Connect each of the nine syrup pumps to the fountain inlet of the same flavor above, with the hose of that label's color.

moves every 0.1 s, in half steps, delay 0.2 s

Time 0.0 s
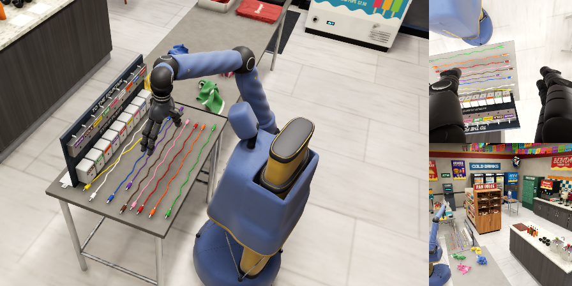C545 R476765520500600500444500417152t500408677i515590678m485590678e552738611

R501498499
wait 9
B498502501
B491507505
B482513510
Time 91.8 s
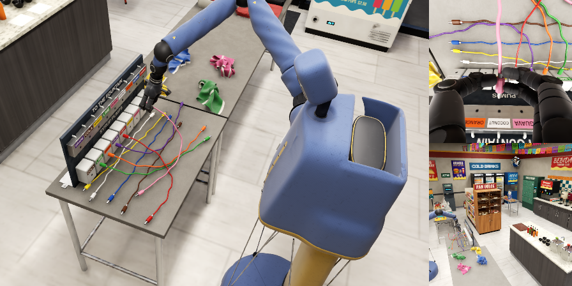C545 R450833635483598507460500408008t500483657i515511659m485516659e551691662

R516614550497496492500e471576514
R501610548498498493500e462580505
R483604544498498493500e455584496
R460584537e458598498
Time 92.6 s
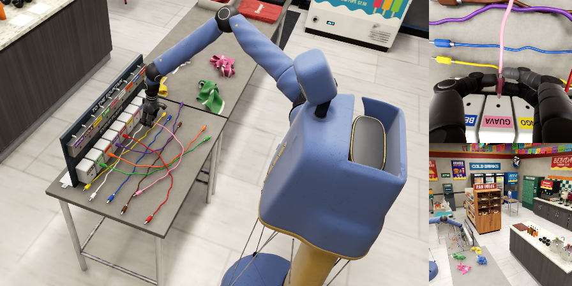C545 R444876654494600503464500407008t500483657i515511659m485516659e538726665

R493494499e496516499
hold
hold
hold
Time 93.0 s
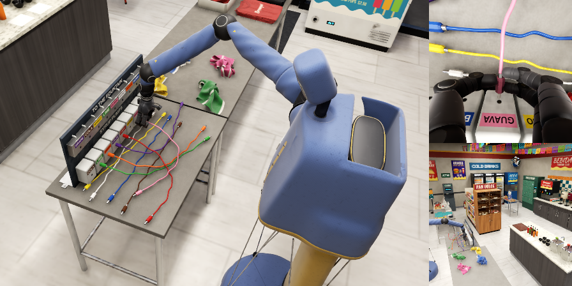C545 R440877656493600503464500407008t500483657i515511659m485516659e537730665

hold
hold
R501494499
hold
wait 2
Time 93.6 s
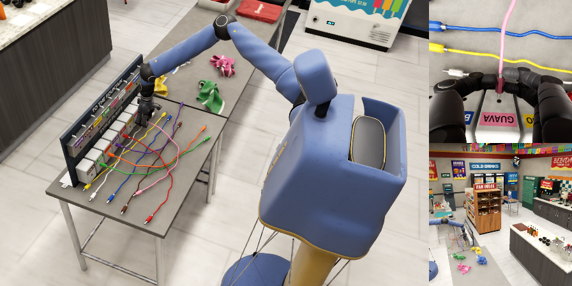C545 R440877656493600503464500407008t500483657i515511659m485516659e537729665

R496496499
R490496499500500503500e500520503
R490496499e504528507
R496496502e503528506
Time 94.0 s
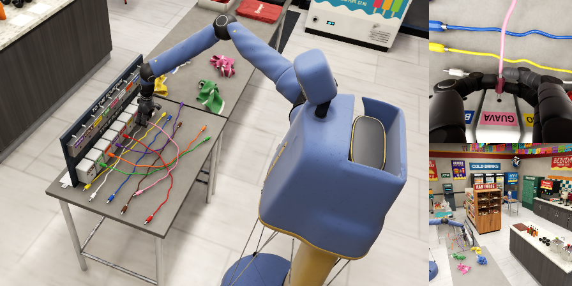C545 R439877656493600503464500407008t500483657i515511659m485516659e537730665

R496496502e499524501
R493496502e497522500
Re496518499
hold
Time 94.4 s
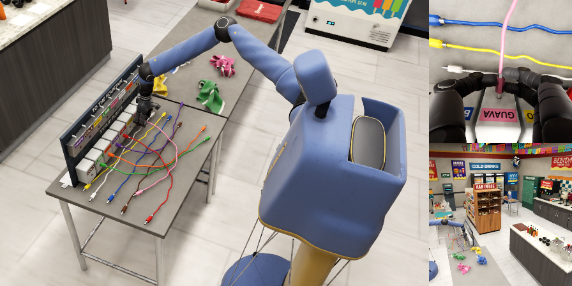C545 R437877657492600503464500407008t500483657i515511659m485516659e538734667

hold
hold
R496496499e494516497
R492496500501500501500e497522500
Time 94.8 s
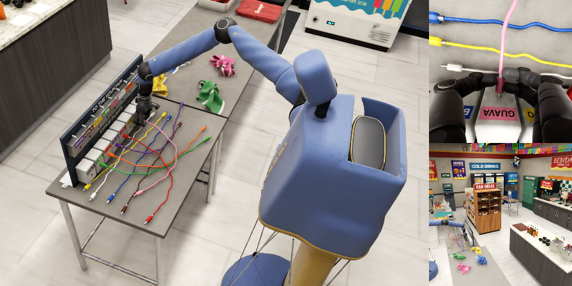C545 R436877657492600503464500407008t500483657i515511659m485516659e538735667

R489496503e497524500
R486496503e496522499
R486496503501500501500e493518496
R486496503
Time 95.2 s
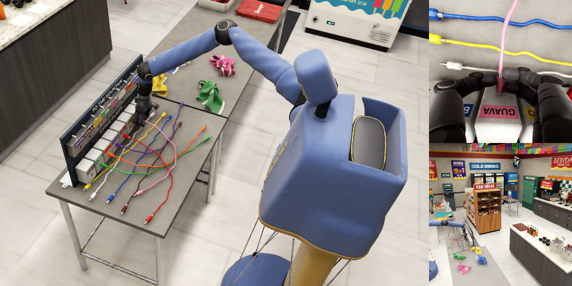C545 R435877658491600503464500407008t500483657i515511659m485516659e538738667

R482496505500500503500
R479496505
R475496506500500503500
R471496508
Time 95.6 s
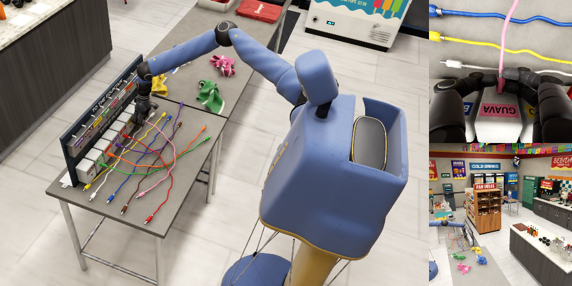C545 R434877658490599504464500407008t500483657i515511659m485516659e539739667

hold
hold
hold
hold
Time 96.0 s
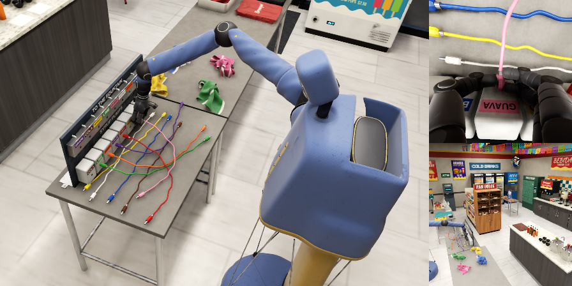C545 R433876659489599504464500407007t500484656i515511659m485515659e538740667

R494498500t500520488i500482490m500482491
R504498496t500510495i500493496m500491496
R504500496t500497500i500506500m500503500
R503500494t500493502i500511501m500507501
Rt500492502i500512501m500508501
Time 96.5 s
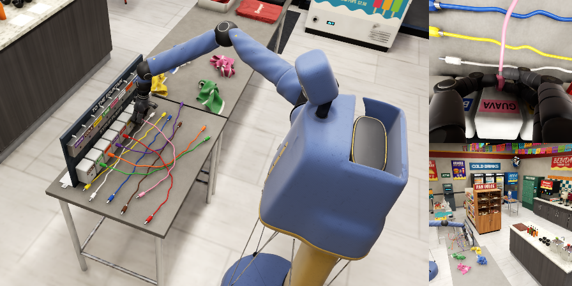C545 R433876659488599504464500407008t500483657i515512659m485516659e539739668

Rt500493503i500508501m500507502
Rt500498501i500502500
Rm500501500
Rm500499500
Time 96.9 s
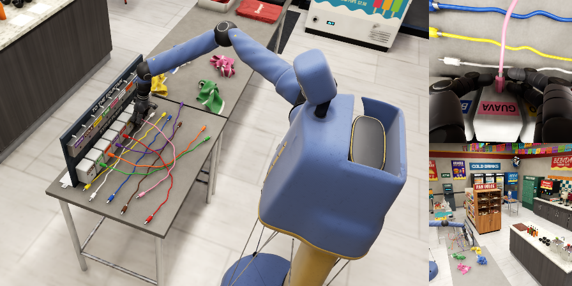C545 R433877658489599504464500407026t500475659i515523660m485524660e539739668

Rt500501500
hold
R504494498500500497500m500499500
R507492498498500493500t500504500i500496500m500495500
Rt500505500i500495500m500495500
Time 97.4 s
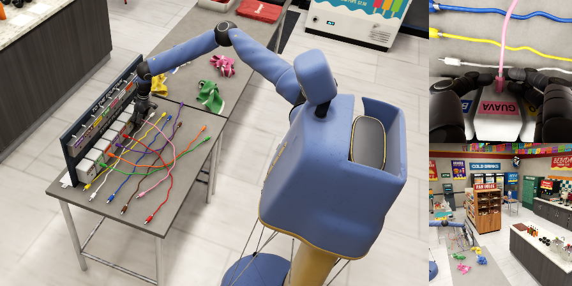C545 R433876658490599504464500407025t500476659i515523660m485523660e539739667

R503496497i500495500m500495500
Rt500503500i500495500m500495500
Rt500500499i500495500m500499500
Rt500498499i500495500
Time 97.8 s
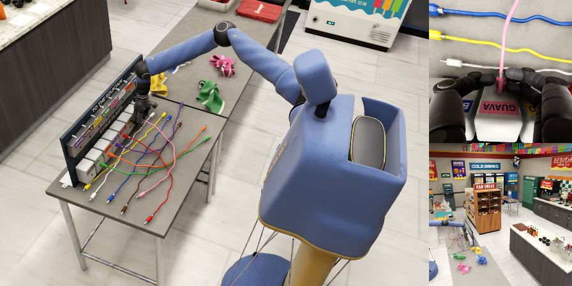C545 R434876658492600503464500407015t500480659i515517660m485518661e538739667

Ri500495500
Rt500501500i500500499m500499499
Rt500510496i500494496m500491496
Rt500518490i500487492m500484492
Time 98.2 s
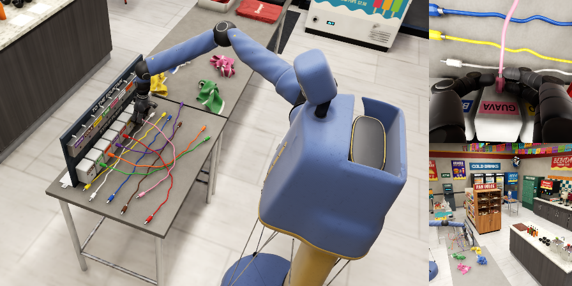C545 R434876658492600503464500407014t500479658i515513660m485518661e538739667

Rt500520487i500484490m500482489
Rt500521486i500482490m500480489
Rt500523485i500481489m500479488
hold
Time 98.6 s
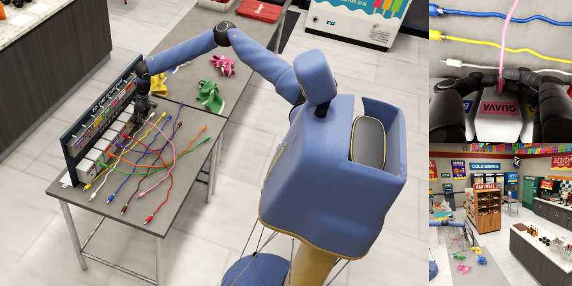C545 R434876658492600503464500407008t500483657i515512659m485516659e538739667

hold
R497496500m500478488
R493496502501500501500
R489496503502500504500
R483496506502500504500
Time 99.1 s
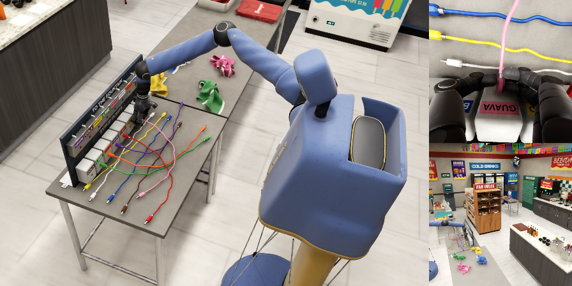C545 R434876658492600503465500406008t500484657i515512659m485516660e537739666

R480496506502500504500
R480496506
R479496508
hold
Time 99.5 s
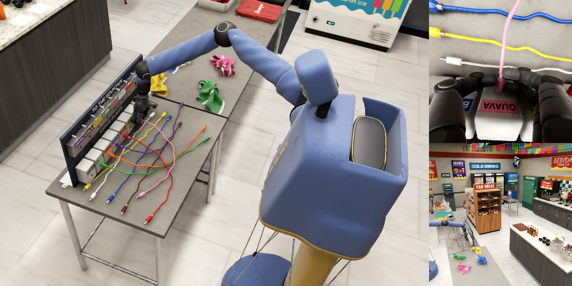C545 R433876659490599504465500406008t500484657i515512659m485516660e538740667

hold
hold
R493498502t500520487i500483490m500481489
R503498497t500510495i500493496m500491495
R503498497t500497500i500506500m500502499e500498500
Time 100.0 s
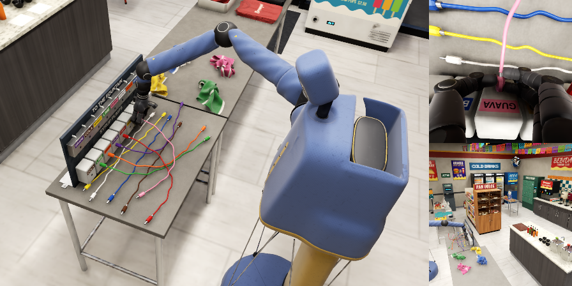C545 R433876659489599504465500406008t500484657i515512659m485516660e538740667

R503498497500500500500t500492502i500510501m500506500
Rt500492502i500510501m500506500
Rt500493502m500506501
Rt500498501i500502501m500505501
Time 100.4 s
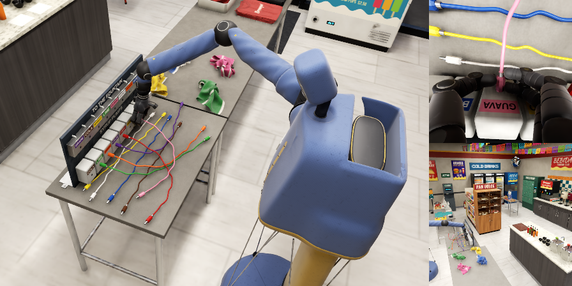C545 R433876659489599504465500406018t500479658i515519659m485519659e539739668

hold
Rm500501500
Rm500499500
R506486497500500497500
